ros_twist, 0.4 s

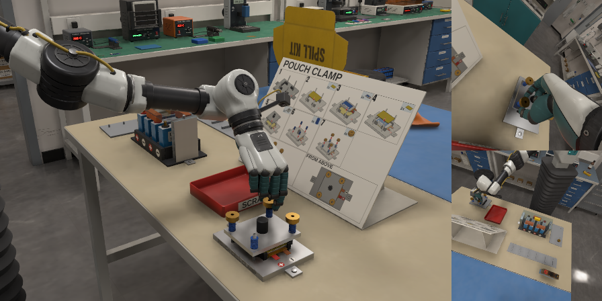R 209 -808 75, 0 0 -100, -59 -81 0, 14, tips 14 27 124, 15 66 125, 7 45 69, -10 41 63, -22 40 56. Base. Camera -525 -1067 514, 83 40 -40, 43 -90 -1

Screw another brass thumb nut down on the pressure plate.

twist: {linear: {x: 0.000, y: 0.000, z: 0.000}, angular: {x: 0.00, y: 0.00, z: 0.00}}
gripper: {position: 0.010}
thumb: {thumb_x: -0.040, thumb_y: 0.016, thumb_z: 0.000}
index: {index_x: 0.038, index_y: -0.015, index_z: 0.000}
middle: {middle_x: 0.000, middle_y: 0.000, middle_z: 0.000}
ring: {ring_x: 0.000, ring_y: 0.000, ring_z: 0.000}
little: {little_x: 0.000, little_y: 0.000, little_z: 0.000}
cmd_vel: {linear: {x: 0.000, y: 0.000}, angular: {z: 0.000}}
